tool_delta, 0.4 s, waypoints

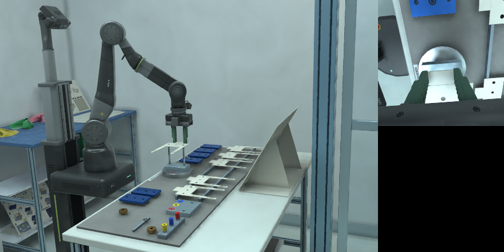R -58 441 1752, 0 100 0, 91 0 -41, 39. Base. Camera 585, -1 21 98, 100 4 0

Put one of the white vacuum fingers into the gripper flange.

R501500563500500500490 B500500500
